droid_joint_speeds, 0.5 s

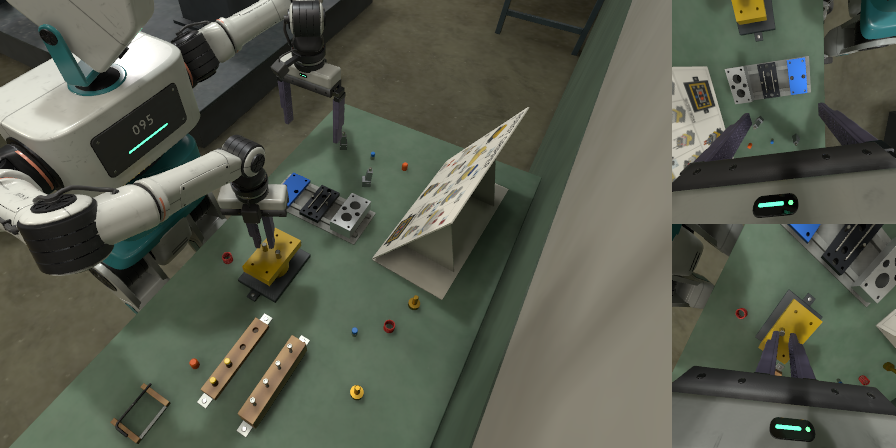R joints 112 7 -108 101 -72 72 -30, 373 28 111, 2 0 -100, 88 48 2, 19. L joints 119 71 -93 125 -68 104 -33, 331 298 226, 1 0 -100, -100 -1 -1, 125. Torso joints 373. Base. Camera 781 -351 882, -31 52 -80, 86 52 1

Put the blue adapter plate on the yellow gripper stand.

[0.04, 0.30, -0.18, -0.19, -0.13, -0.21, 0.47, 0.82, -0.25, 0.02, -0.31, 0.53, -0.39, -0.47, 0.39, 0.43, -0.003, 0.000, 0.000, 0.000]
